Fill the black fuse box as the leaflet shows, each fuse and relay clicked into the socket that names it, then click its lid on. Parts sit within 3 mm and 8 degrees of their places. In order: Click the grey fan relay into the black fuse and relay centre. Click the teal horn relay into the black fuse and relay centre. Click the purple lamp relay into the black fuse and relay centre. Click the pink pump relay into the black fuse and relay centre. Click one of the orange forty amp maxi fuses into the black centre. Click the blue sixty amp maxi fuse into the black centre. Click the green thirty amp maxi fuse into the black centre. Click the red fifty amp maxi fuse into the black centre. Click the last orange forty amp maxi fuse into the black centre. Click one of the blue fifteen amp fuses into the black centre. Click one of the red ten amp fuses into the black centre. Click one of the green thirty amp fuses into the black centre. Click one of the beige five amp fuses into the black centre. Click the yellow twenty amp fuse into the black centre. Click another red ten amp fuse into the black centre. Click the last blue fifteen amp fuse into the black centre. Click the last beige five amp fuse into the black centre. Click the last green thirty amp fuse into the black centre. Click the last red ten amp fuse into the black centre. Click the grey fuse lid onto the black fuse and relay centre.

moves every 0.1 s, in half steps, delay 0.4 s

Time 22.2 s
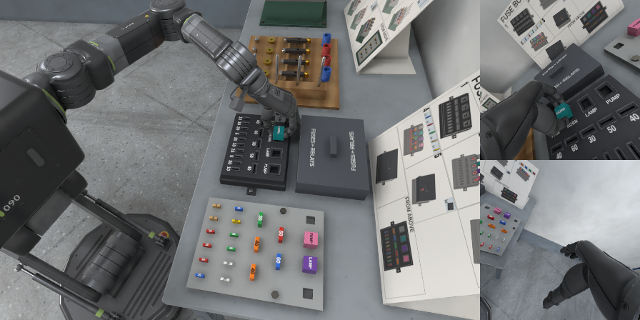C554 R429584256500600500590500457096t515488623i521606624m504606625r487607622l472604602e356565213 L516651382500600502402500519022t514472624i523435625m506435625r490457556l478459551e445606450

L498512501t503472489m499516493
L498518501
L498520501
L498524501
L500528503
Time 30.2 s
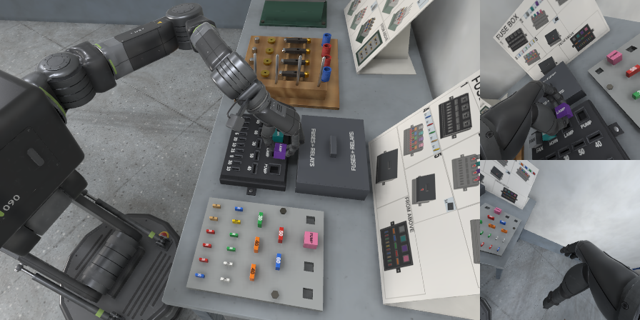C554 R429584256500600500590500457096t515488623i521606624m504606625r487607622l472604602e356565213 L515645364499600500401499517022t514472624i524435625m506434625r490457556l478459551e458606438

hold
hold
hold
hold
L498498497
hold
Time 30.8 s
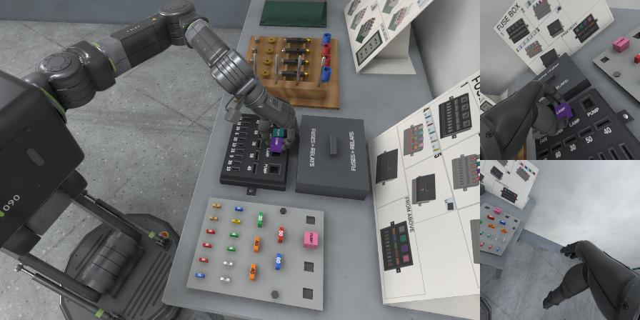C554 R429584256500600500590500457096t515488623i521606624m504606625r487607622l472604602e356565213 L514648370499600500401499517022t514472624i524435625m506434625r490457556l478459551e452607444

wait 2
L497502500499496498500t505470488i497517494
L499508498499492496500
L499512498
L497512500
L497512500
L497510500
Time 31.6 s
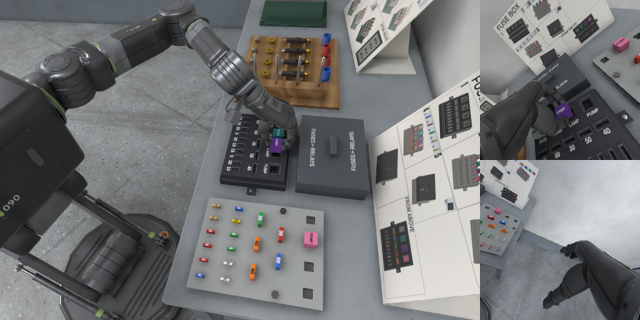C554 R429584256500600500590500457096t515488623i521606624m504606625r487607622l472604602e356565213 L514649370499600500401499516022t514472624i524435625m506434625r490457556l478459551e453607444

L497508500
hold
hold
L498512501
L498518501
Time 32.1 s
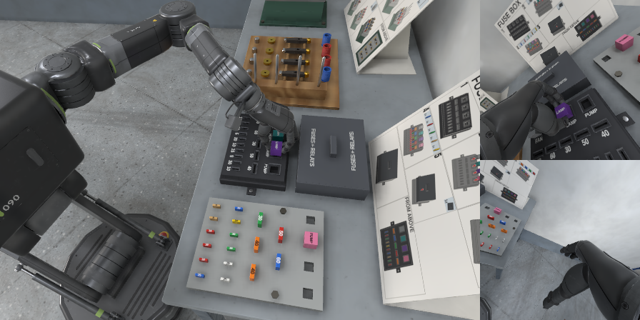C554 R429584256500600500590500457096t515488623i521606624m504606625r487607622l472604602e356565213 L514652370501600500401501513022t514472624i523435625m506434625r490457556l478459551e452608444

L498520501
L497524502
L497528502
L498530501
L498524501
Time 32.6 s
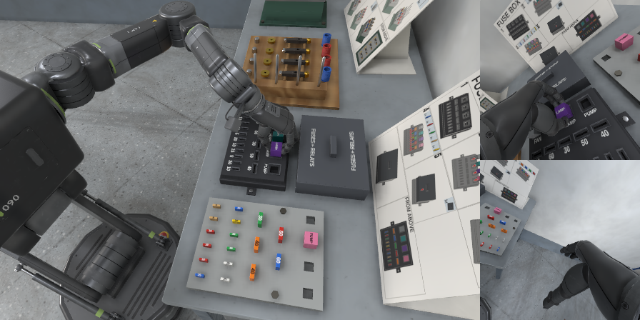C554 R429584256500600500590500457096t515488623i521606624m504606625r487607622l472604602e356565213 L514653370501600499401501514022t514472624i523435625m506434625r490457556l478459551e452608444

hold
hold
L498508501t503477492i499512496m500510496
L498496501t501492498i500504499m500504499
L497494500t500501500i499500500m499500500
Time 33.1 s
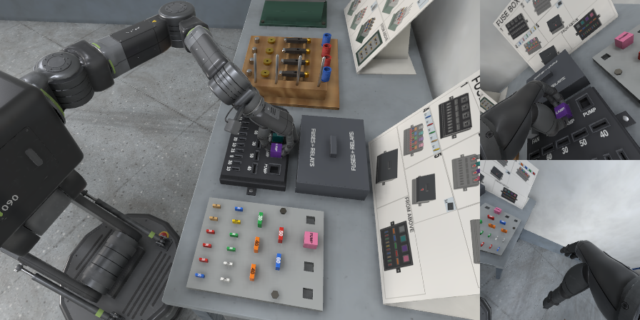C554 R428584256500600500590500457096t515488623i521606624m504606625r487607622l472604602e356565213 L514654370502600499401502514022t514472624i523435625m506434624r490457556l478459551e452608444

L497494500t500501500i499499500m500499500
L497482500t500501500i500498500m500498500
L499468496t500502500i500498500m500498500
L504458473500500500500t500506500i500495500m500495500r500501501l500501501
L512462447t501506500i500495500r500501502l501502503
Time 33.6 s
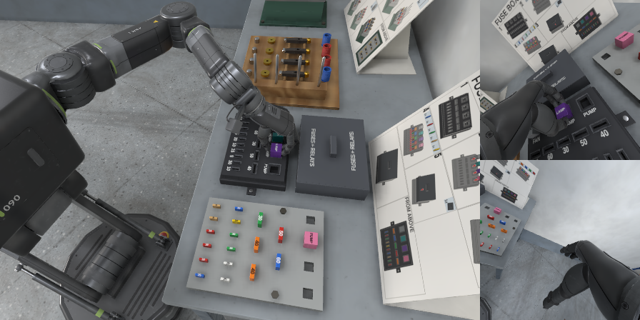C554 R429585256500600500590500457096t515488623i521606624m504606625r487607622l472604602e356565213 L514654370500600500401500513025t514474624i523434626m505433625r490457556l478459551e452608444

L519476418t501504500m501497500r500502506l500502505e559494433
L524490402501502502500r500501504
L525496393
L524498392500502500500r500502503l501500502
L524498392499502498500r500502503
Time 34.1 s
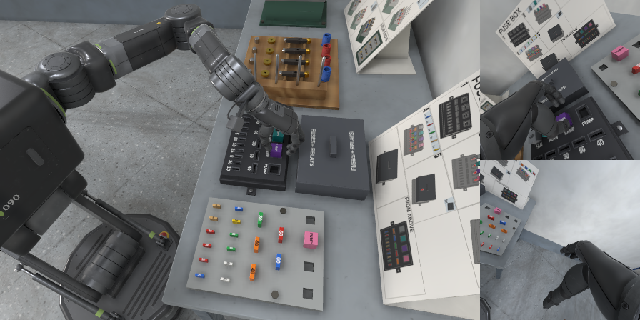C554 R429584256500600500590500457096t515488623i521606624m504606625r487607622l472604602e356565213 L516646363500600500401500513036t514479624i523428626m505428625r490458557l479460553e457607439

L524500395r500501503l501500502
L525504393499502498500r500500502l500500502e533498397
L523508397500502500500e526496400
L520514413r500499501
L515522432499502498500r500499501l500500501
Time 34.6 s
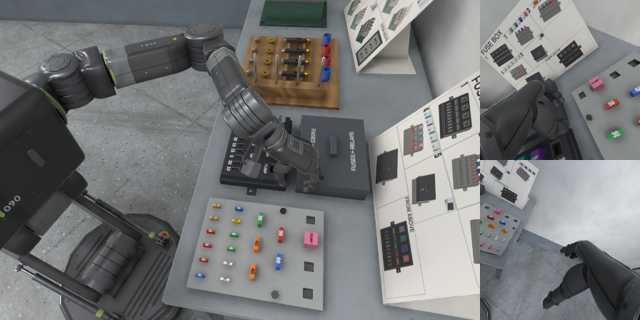C554 R429584256500600500590500457096t515488623i521606624m504606625r487607622l472604602e356565213 L522646335499600500401499515037t515480624i524427626m506427625r490461563l479461557e472608416

L510524461499502498500
L505522483
L500512497
hold
hold
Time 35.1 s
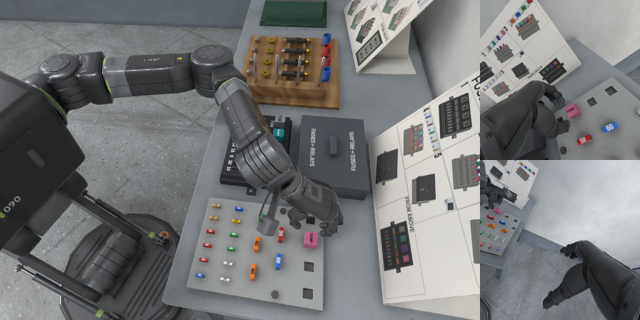C554 R429585256500600500590500457096t515488623i521606624m504606625r487607622l472604602e356565213 L528650312499600500401499517037t515480624i524427626m506427625r490460565l478461559e477608393

L498500501
hold
hold
hold
L500498503
hold
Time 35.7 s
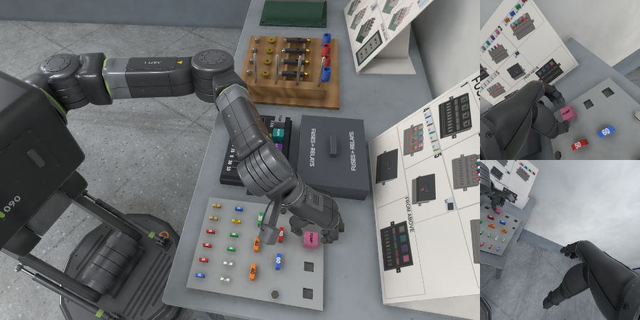C554 R429584256500600500590500457096t515488623i521606624m504606625r487607622l472604602e356565213 L528653311499600500401499517037t515480624i524427626m506427625r490460566l478461560e477610390

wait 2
L500508503
L501518502
L501524502
L500522500t500498501i500503500m500502501
L498518501t500496501i500506500m500504501
L498510501t500496500m500505500
L498502501t500494500i500506500m500506500
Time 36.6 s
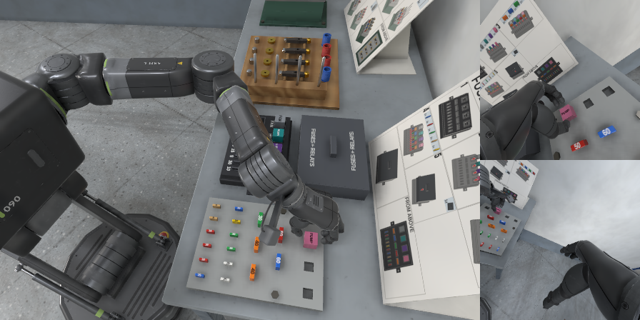C554 R429584256500600500590500457096t515488623i521606624m504606625r487607622l472604602e356565213 L529655311499600500401499517037t515480624i524427626m506427625r490460566l478461560e477611391

L498500501t500494500i500506500m500506500
Li500506500m500505500
Lt501495499i500503499m500503499
Lt502482495i499508497m500508496r500500498l501500498
L498494501t503471490i498513495m499512494r500500497
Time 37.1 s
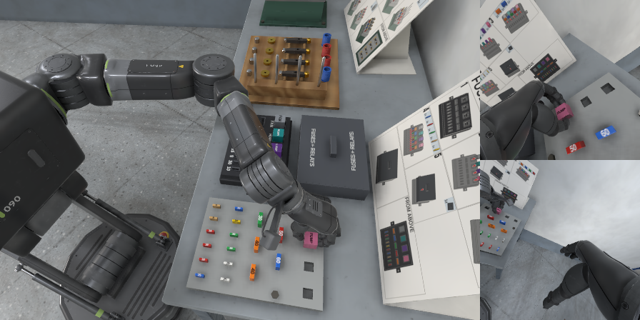C554 R429584256500600500590500457096t515488623i521606624m504606625r487607622l472604602e356565213 L529659311499600500401499517028t515476624i524433626m506432625r490460566l478461560e477613390

L498482501t504468487i498515494m499514493l501500497
L497464502t504468487i497517494m499515493r500500497l501500497
L495446507r500500497
L490438526t503469488l500500498e501468520
L480440552r500500497l500500498e494468551
L471454576
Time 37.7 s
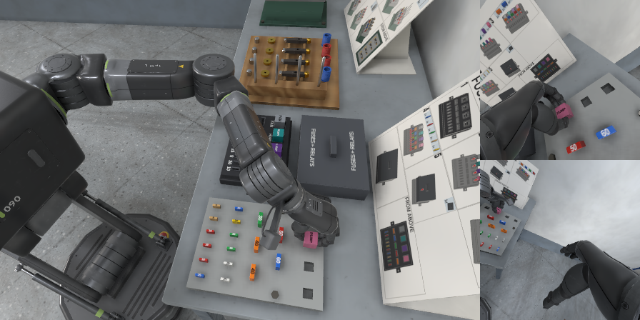C554 R429585256500600500590500457096t515488623i521606624m504606625r487607622l472604602e356565213 L529658311499600500401499517022t515473624i524436625m506435625r490460563l479461558e477613390

L467474590r500499497l500499498
L463492598
L462498599
L462498597m499515494r499499499l500499498
L462500597
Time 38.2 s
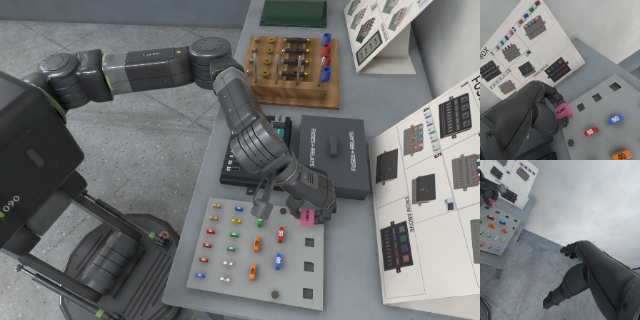C554 R429584256500600500590500457096t515488623i521606624m504606625r487607622l472604602e356565213 L525645320499600500401500517022t515472624i523436625m506435625r491460559l479461554e476606400

L464506587
L472510574r500499499l500499499
L480516552
L488518530
L492514512
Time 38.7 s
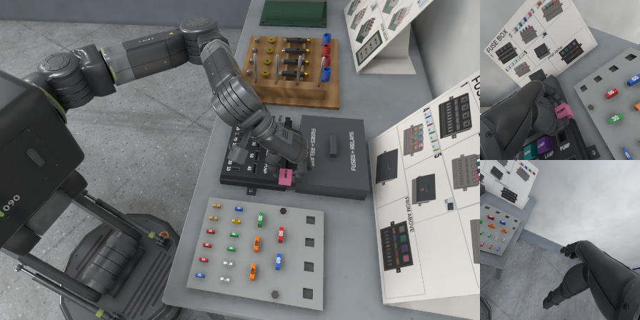C554 R429584256500600500590500457096t515488623i521606624m504606625r487607622l472604602e356565213 L516644345499600499401500517022t515472624i523436625m506435625r490459557l478459551e467607425

L495506504
hold
hold
hold
hold
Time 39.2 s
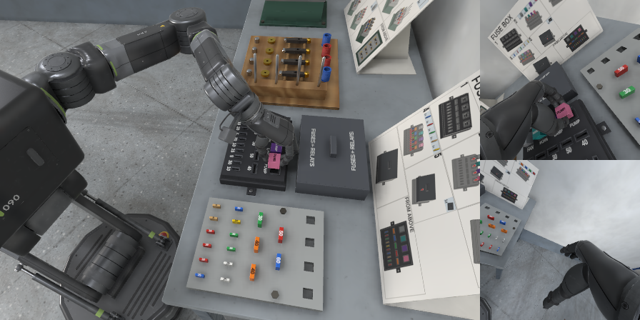C554 R429584256500600500590500457096t515488623i521606624m504606625r487607622l472604602e356565213 L512648357499600500401499517022t515472624i523435625m506435625r490458556l478458551e460608436

hold
L499496498
hold
hold
L497498500
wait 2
L497504500
L499510498499500498500
L499514498
L497512500
L497512500e498496504
L498510501
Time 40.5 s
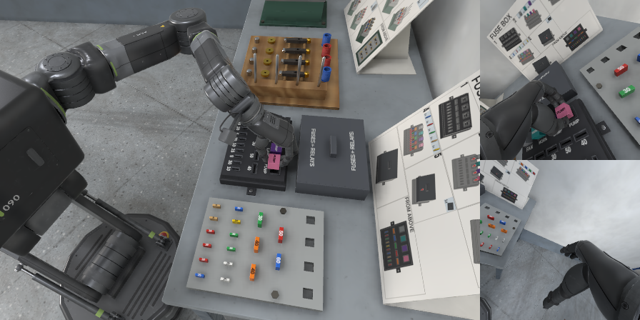C554 R429584256500600500590500457096t515488623i521606624m504606625r487607622l472604602e356565213 L512649357499600500401499517022t515472624i523435625m506435625r490458556l478458551e460608436

L497508502
hold
L498506501500500500500
hold
hold
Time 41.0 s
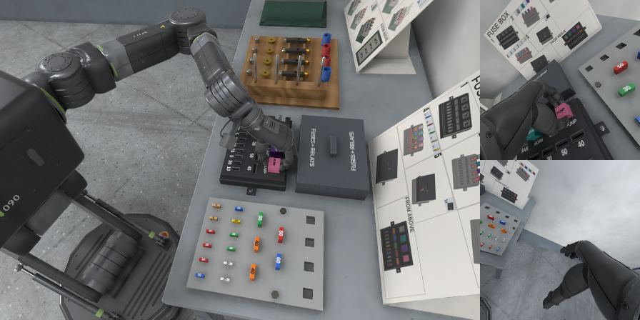C554 R429584256500600500590500457096t515488623i521606624m504606625r487607622l472604602e356565213 L512652357500600499401500517022t515472624i523436625m506435625r490458556l478458551e460608436

L497510502
L497516502
L497522502
L497526502
L497528502
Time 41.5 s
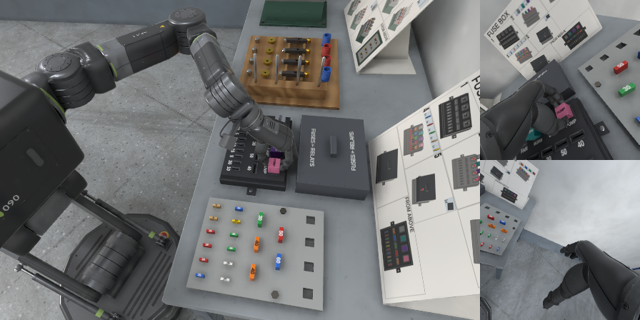C554 R429584256500600500590500457096t515488623i521606624m504606625r487607622l472604602e356565213 L512652357500600499401500517022t515472624i523436625m506435625r490458556l478458551e459609436

L498528501
L497526500
hold
hold
L498510501t503476492i499513496m500512495r500499500
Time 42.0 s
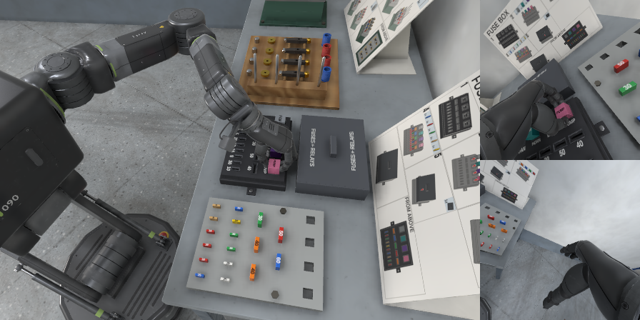C554 R428584256500600500590500457096t515488623i521606624m504606625r487607622l472604602e356565213 L512654357501600498401501517022t514472624i523436625m506435625r490458556l478458551e459609437

L497498500t501492498i500504499m500504499
L497496500t500501500i500499500m500499500r500501500
L497494500t500501500r500501500
L497482500t500501500i499498500m500498500
L496468495t500502500i500498500m500498500
L489460473t500505500i500495500m500495500r500500501l500501501
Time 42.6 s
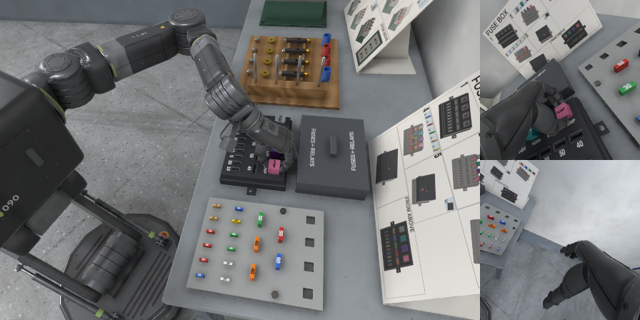C554 R429585256500600500590500457096t515488623i521606624m504606625r487607622l472604602e356565213 L512654357500600499401500517022t514473624i523435625m506435625r490457556l478458551e459609436

L482462445500500497500t501497500i501503500m500503500r500502510l501503509
L475476417t501493499i500504499m500504499
L472488397t502480496i499510498m500510497r500500505l501501505e551496419
L469498390t500497500i500503500m500503500r500499502l500500502e551498406
L470500391500500497500t500498500i500501500m500502500e544500401
